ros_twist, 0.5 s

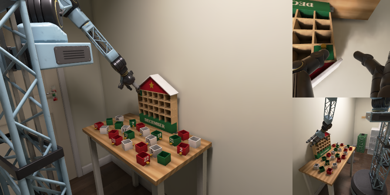R 776 189 275, 62 9 -78, 9 98 19, 59, tips 0 -42 176, 30 118 163, 0 41 178, -30 122 160. Camera -295 -697 562, 78 57 -25, 57 -82 -7

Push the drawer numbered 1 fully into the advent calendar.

twist: {linear: {x: -0.109, y: 0.026, z: -0.003}, angular: {x: 0.00, y: 0.06, z: -0.08}}
gripper: {position: 0.061}
thumb: {thumb_x: 0.000, thumb_y: -0.002, thumb_z: 0.002}
index: {index_x: 0.000, index_y: 0.000, index_z: -0.001}
middle: {middle_x: 0.000, middle_y: 0.000, middle_z: 0.000}
ring: {ring_x: 0.000, ring_y: 0.000, ring_z: 0.000}
